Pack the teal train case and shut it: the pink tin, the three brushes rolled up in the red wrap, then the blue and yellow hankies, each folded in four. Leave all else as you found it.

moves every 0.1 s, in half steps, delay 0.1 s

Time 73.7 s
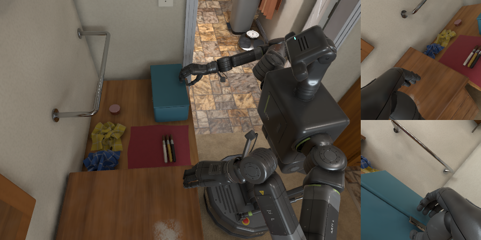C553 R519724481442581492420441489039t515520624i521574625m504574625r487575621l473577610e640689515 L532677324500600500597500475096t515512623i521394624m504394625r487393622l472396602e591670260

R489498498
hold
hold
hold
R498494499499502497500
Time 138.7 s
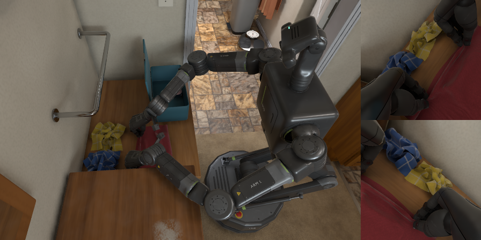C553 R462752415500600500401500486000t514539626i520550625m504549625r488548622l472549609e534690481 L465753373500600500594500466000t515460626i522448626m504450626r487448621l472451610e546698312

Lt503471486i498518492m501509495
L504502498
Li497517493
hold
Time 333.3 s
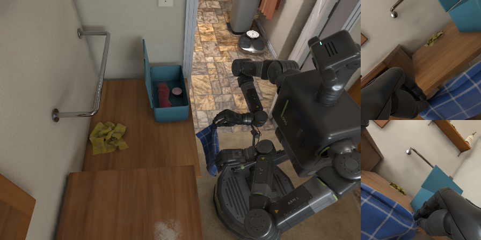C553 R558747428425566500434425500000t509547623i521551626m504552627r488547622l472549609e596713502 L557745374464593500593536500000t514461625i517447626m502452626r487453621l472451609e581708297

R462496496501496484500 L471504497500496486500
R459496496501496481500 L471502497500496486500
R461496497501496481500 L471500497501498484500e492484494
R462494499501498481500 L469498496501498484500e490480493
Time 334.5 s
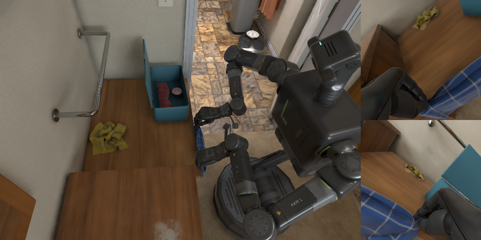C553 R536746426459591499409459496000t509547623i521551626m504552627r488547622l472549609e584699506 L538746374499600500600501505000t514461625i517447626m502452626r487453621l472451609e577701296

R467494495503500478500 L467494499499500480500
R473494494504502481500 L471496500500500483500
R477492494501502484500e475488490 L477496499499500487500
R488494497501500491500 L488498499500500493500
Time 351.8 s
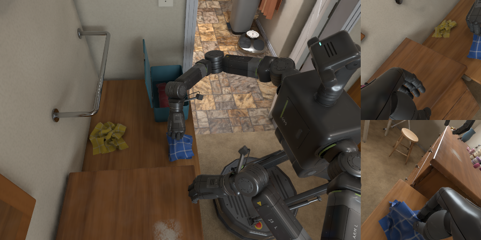C553 R512729399500600499508499400000t515537625i517552626m504548626r488547622l473549610e554690484 L533697322500600499598500479030t515476624i521430625m504431625r487430622l472429609e604670258

R487458523500498500500
R485458526e496476507
R486466524
R488474521500498500500
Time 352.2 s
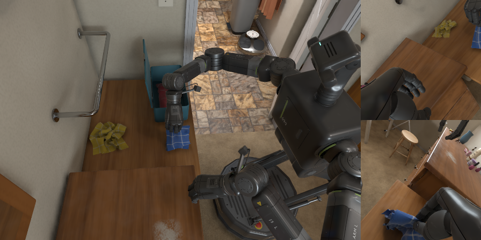C553 R509721403500600499509499400000t515537625i517552626m504548626r488547622l473549610e553686485 L533697322500600499598500479030t515476624i521430625m504431625r487430622l472429609e604670258

R494484513
hold
R502498501
hold
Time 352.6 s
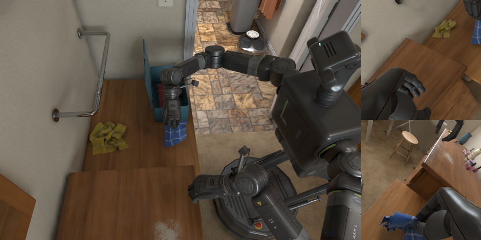C553 R507717406500600499510499401000t515537625i517552626m504548626r488547622l473549610e553684486 L533697322500600499598500479030t515476624i521430625m504431625r487430622l472429609e604670258

hold
hold
hold
hold
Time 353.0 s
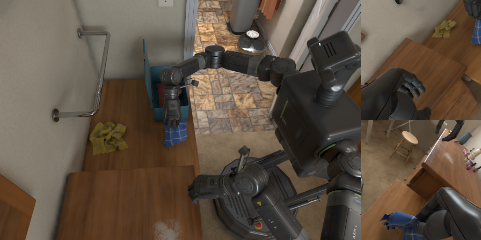C553 R507717406500600499510499401000t515537625i517552626m504548626r488547622l473549610e553684486 L533697322500600499598500479030t515476624i521430625m504431625r487430622l472429609e604670258

hold
hold
R502498501
hold
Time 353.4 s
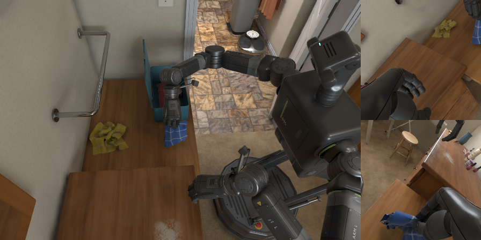C553 R507717406500600499510499401000t515537625i517552626m504548626r488547622l473549610e553684486 L533697322500600499598500479030t515476624i521430625m504431625r487430622l472429609e604670258

hold
hold
hold
hold
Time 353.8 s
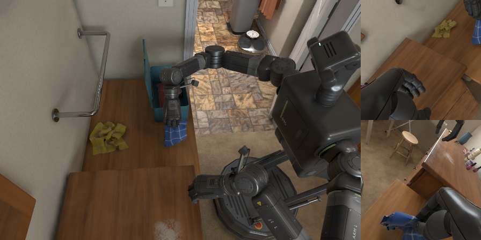C553 R507717407500600499510499401000t515537625i517552626m504548626r488547622l473549610e553684486 L533697322500600499598500479030t515476624i521430625m504431625r487430622l472429609e604670258

hold
hold
hold
R500482507
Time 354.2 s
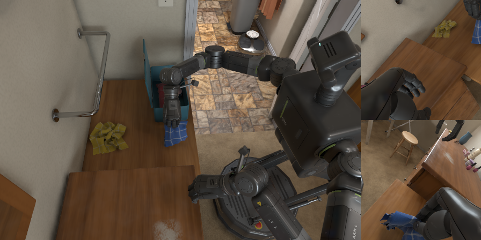C553 R507717407500600499510499401000t515537625i517552626m504548626r488547622l473549610e553684486 L533697322500600499598500479030t515476624i521430625m504431625r487430622l472429609e604670258

R498464513503500499500
R496446519504500501500
R495440521504498501500
R495438525504498501500
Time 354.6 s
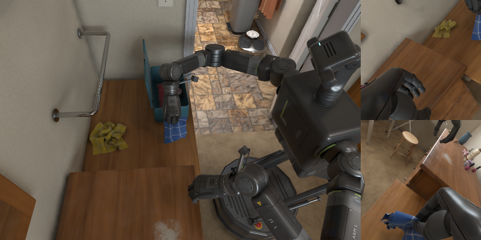C553 R507711409500600501510501401000t515537625i517552626m504548626r488547622l473549610e552682486 L533697322500600499598500479030t515476624i521430625m504431625r487430622l472429609e604670258

R494440527504498501500
R494448530504498501500
R496460531504498501500
R497472537504500501500
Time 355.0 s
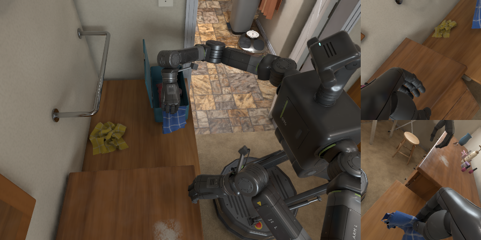C553 R505700415500600504512504401000t515537625i517552626m504548626r488547622l473549610e551676486 L533697322500600499598500479030t515476624i521430625m504431625r487430622l472429609e604670258

R498478542504500501500
R498484549504500501500e512484518
R496486555504500501500e514484519
R494486562506500502500e515486520
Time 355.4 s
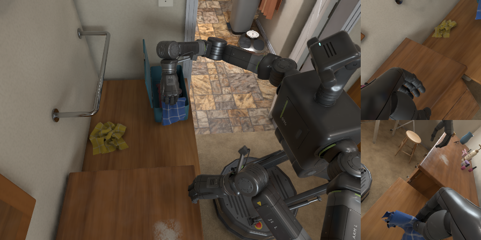C553 R504695423499600507512507401000t515537625i517552626m504548626r488547622l473549610e553674489 L533697322500600499598500479030t515476624i521430625m504431625r487430622l472429609e604670258

R496488563507498500500e515488520
R497490565e515490520
R497492565504500501500
R497492565506500502500
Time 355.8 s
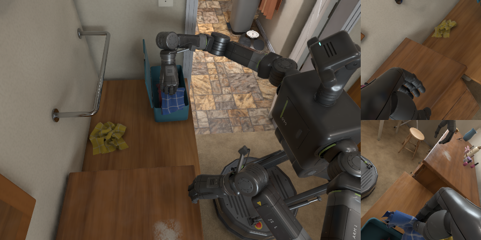C553 R503693436499599510513510401000t515537625i517552626m504548626r488547622l473549610e556671494 L533697322500600499598500479030t515476624i521430625m504431625r487430622l472429609e604670258

R498496564507500500500
R497498561507500500500
R496500560507500500500
R496502560508500503500
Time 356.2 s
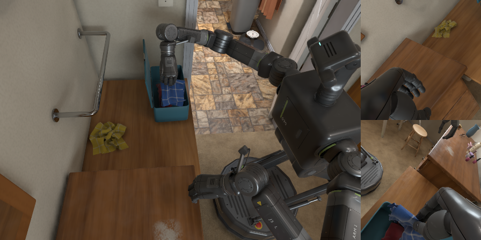C553 R502693450499599514513514402000t515537625i517552626m504548626r488547622l473549610e560670497 L533697322500600499598500479030t515476624i521430625m504431625r487430622l472429609e604670258

R496504563509500501500
R496506563509500501500
R494508562509500501500
R495512557509500501500
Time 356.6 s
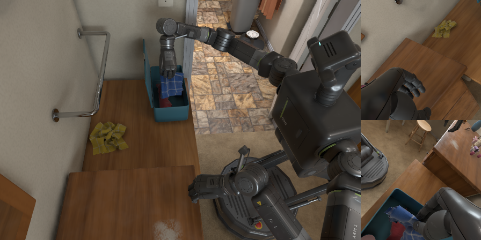C553 R500694464498598520512520403000t515537625i517552626m504548626r488547622l473549610e562669500 L533697322500600499598500479030t515476624i521430625m504431625r487430622l472429609e604670258

R496514555509500501500
R498514552509500501500
R496516548509500501500
R497524544509500501500
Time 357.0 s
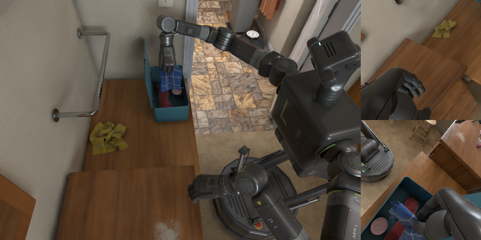C553 R499697476497597525512525404000t515537625i517552626m504548626r488547622l473549610e564669501 L533697322500600499598500479030t515476624i521430625m504431625r487430622l472429609e604670258

R496536541509500501500
R499548538508500503500e512504511
R498556535506500502500
R500552529506500502500
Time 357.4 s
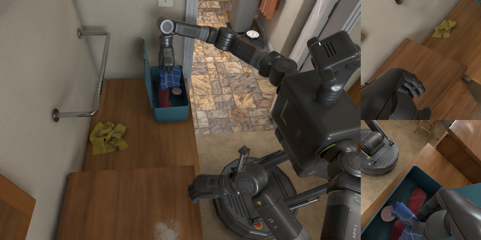C553 R498705485496595531512531406000t515537625i517552626m504548626r488547622l473549610e566670503 L533697322500600499598500479030t515476624i521430625m504431625r487430622l472429609e604670258

R500542522
R499522512504500501500
hold
hold
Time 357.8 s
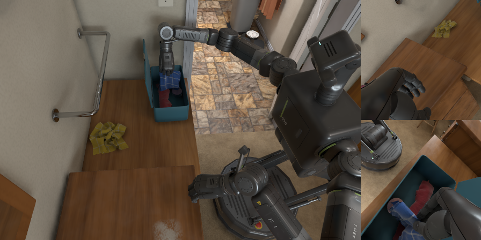C553 R497714490496594534512534407000t515537625i517552626m504548626r488547622l473549610e567672504 L533697322500600499598500479030t515476624i521430625m504431625r487430622l472429609e604670258

hold
hold
hold
hold
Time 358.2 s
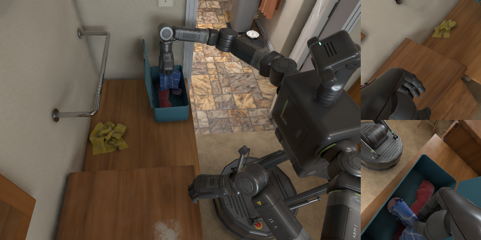C553 R497714490496594534512535407000t515537625i517552626m504548626r488547622l473549610e567672504 L533697322500600499598500479030t515476624i521430625m504431625r487430622l472429609e604670258

hold
R502496497
hold
hold
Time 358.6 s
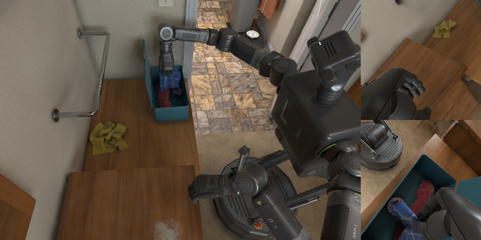C553 R497714490496594534512535407000t515537625i517552626m504548626r488547622l473549610e567672504 L533697322500600499598500479030t515476624i521430625m504431625r487430622l472429609e604670258

hold
hold
hold
hold
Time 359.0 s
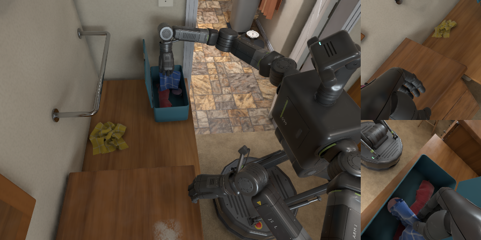C553 R497714490496594534512535407000t515537625i517552626m504548626r488547622l473549610e567672504 L533697322500600499598500479030t515476624i521430625m504431625r487430622l472429609e604670258

hold
hold
hold
R502504497499498502500
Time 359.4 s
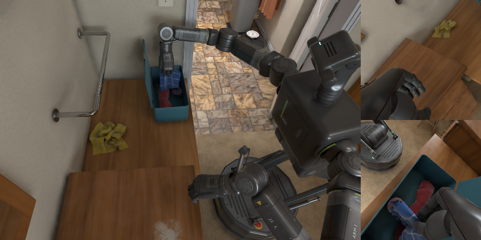C553 R497714490496594534512535407000t515537625i517552626m504548626r488547622l473549610e567672504 L533697322500600499598500479030t515476624i521430625m504431625r487430622l472429609e604670258

R503512495
R503518492
R504522491
R503524488
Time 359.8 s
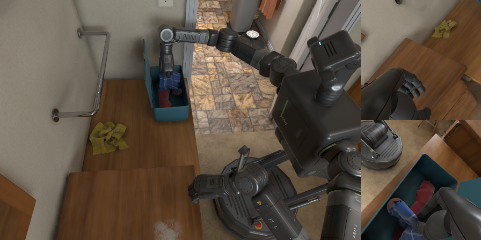C553 R497717489495594534512534407000t515537625i517552626m504548626r488547622l473549610e568673504 L533697322500600499598500479030t515476624i521430625m504431625r487430622l472429609e604670258

R503522488
R504518483
R505516479
R505516475
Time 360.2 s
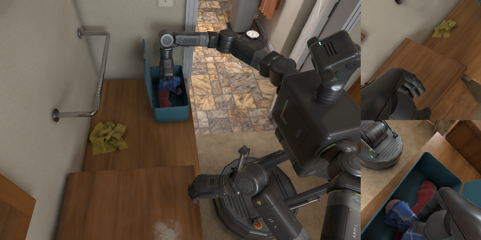C553 R498722487495594534512534407000t515537625i517552626m504548626r488547622l473549610e568675504 L533697322500600499598500479030t515476624i521430625m504431625r487430622l472429609e604670258

R505516472
R504516469
R506514470
R507514471
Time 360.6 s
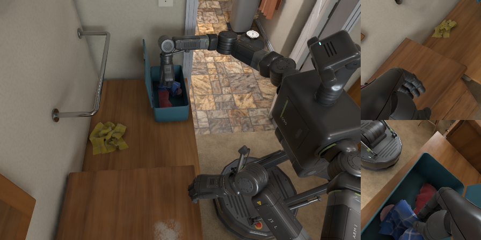C553 R498726481495594534512534407000t515537625i517552626m504548626r488547622l473549610e568676504 L533697322500600499598500479030t515476624i521430625m504431625r487430622l472429609e604670258

R506514473
R505516475497500501500
R505516475
R505516475
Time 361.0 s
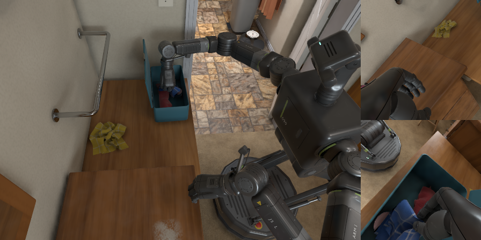C553 R499730476495594533512534407000t515537625i517552626m504548626r488547622l473549610e568678503 L533697322500600499598500479030t515476624i521430625m504431625r487430622l472429609e604670258

R505514475
R504514476498500499500
R506514477
R504514476497500501500
